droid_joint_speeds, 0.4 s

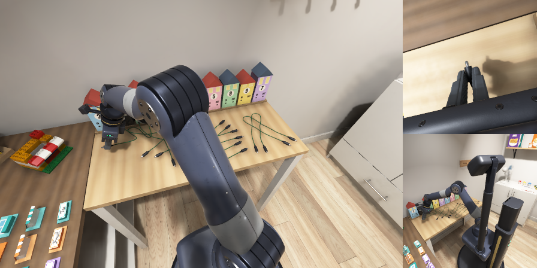R joints -29 43 67 26 60 -72, 522 354 74, -1 43 -90, 100 1 0, 11. Torso joints 326. Base. Head -16 48. Camera 17 132 600, 64 -19 -74, -28 -96 0

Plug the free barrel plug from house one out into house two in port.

[-0.23, 0.10, -0.19, -0.72, -0.45, 2.17, 1.00, 0.000, 0.000, 0.000, 0.000, 0.00, 0.00]
